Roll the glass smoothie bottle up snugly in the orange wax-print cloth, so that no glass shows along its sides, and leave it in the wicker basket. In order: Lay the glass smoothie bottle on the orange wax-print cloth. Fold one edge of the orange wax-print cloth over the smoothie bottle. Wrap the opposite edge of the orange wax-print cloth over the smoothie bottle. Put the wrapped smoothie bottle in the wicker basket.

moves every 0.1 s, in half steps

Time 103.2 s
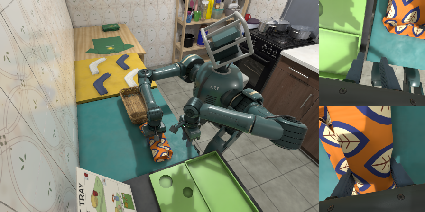C542 R499698396500600500407500463056e483641469 L536663370500600500468500595030e603603337

R500500500500500500490
R502500501500500500490
R502500501500500500490
R500500500
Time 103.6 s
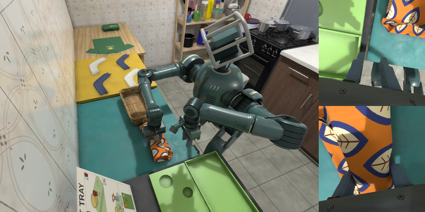C542 R499698396500600500407500462055e483641469 L536663370500600500468500595030e603603337

hold
hold
R500460500
R500420500
R499398497
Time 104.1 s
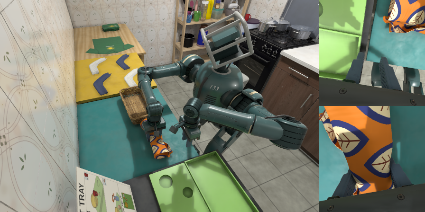C542 R499687396500600500407500462055e483636469 L536664370500600500468500595030e603603337

R500398500
R499398502
R497404505
R487414523499500502500
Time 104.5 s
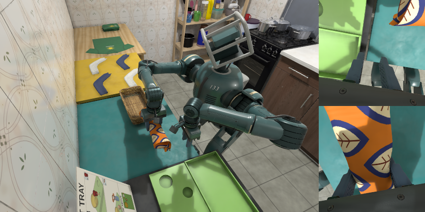C542 R498666397500600500407500462055e485626469 L536664370500600500468500595030e603603337

R474424545497500505500
R463452569495500509500
R454480584496500511500
R450496591497498510500e476498599
